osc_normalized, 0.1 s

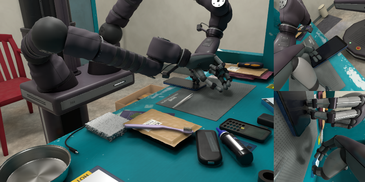R 688 128 804, 81 -6 -58, 14 99 9, 20, tips 15 24 139, 23 59 141, 6 60 141, -9 32 71, -22 32 63. L 552 241 792, 0 8 -100, 6 99 8, 87, tips 15 9 140, 24 -93 141, 6 -93 140, -9 -32 70, -22 -31 62. Camera 1054 -662 1136, -65 67 -37, 73 68 -7

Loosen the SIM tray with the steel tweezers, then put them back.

[0.002, 0.016, -0.012, -0.001, -0.002, 0.007, 0.64, 0.000, 0.000, 0.000, 0.000, 0.000, 0.000, 0.000, 0.000, 0.000, 0.000, 0.000, 0.000, 0.000, 0.000, 0.000, 0.000, 0.003, -0.010, 0.000, 0.000, 0.000, -0.52, 0.000, 0.000, 0.000, 0.000, 0.000, 0.000, 0.000, 0.000, 0.000, 0.000, 0.000, 0.000, 0.000, 0.000, 0.000]
